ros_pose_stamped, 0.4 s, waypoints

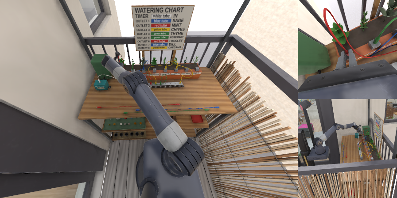R 758 366 149, 69 -12 -71, -17 -98 0, 11. Base. Camera 13 151 697, 58 -3 -81, -4 -100 0
pose: {position: {x: 0.7578, y: 0.3661, z: 0.1488}, orientation: {x: 0.922, y: -0.081, z: 0.378, w: 0.033}}
gripper: {position: 0.0112}
base: {forward: 0.0000, left: 0.0000, turn_left: 0.000}

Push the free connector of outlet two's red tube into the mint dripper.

pose: {position: {x: 0.7573, y: 0.3655, z: 0.1343}, orientation: {x: 0.922, y: -0.080, z: 0.377, w: 0.033}}
gripper: {position: 0.0000}
